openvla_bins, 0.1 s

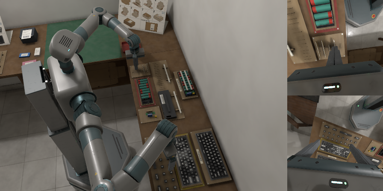R 102 293 1202, 3 60 80, -37 -73 57, 128. L -55 -209 1842, 4 60 80, -98 17 -8, 0. Base. Camera 2191, -4 -60 -80

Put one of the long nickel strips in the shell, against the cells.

128 128 128 128 128 128 255 138 139 117 130 128 128 0 128 128 128
